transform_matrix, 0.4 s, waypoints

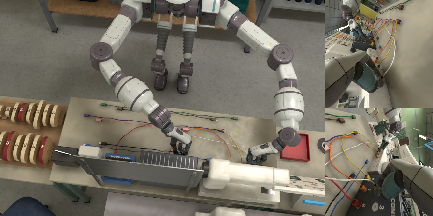R 957 117 125, 58 3 -82, 2 100 5, 1, tips 23 43 153, 24 72 155, 9 56 78. L 948 506 51, 58 -6 -81, -4 99 -10, 0, tips 23 -43 153, 24 -73 154, 9 -55 79. Base. Camera 1467 72 1757, -42 -4 -91, -13 99 1
right matrix: -0.816 0.024 0.577 0.957 0.049 0.998 0.028 0.117 -0.575 0.052 -0.816 0.125; gripper: 0.001; thumb: 0.023 0.043 0.153; index: 0.024 0.072 0.155; middle: 0.009 0.056 0.078
left matrix: -0.816 -0.041 0.577 0.948 -0.092 0.994 -0.059 0.506 -0.571 -0.101 -0.815 0.051; gripper: 0.000; thumb: 0.023 -0.043 0.153; index: 0.024 -0.073 0.154; middle: 0.009 -0.055 0.079
base: 0.000 0.000 0.000

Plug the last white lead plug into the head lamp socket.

right matrix: -0.816 0.028 0.577 0.965 0.052 0.998 0.025 0.116 -0.576 0.050 -0.816 0.119; gripper: 0.000; thumb: 0.024 0.067 0.145; index: 0.028 0.050 0.146
left matrix: -0.814 -0.043 0.579 0.955 -0.093 0.994 -0.058 0.504 -0.573 -0.101 -0.813 0.045; thumb: 0.024 -0.069 0.143; index: 0.029 -0.048 0.144
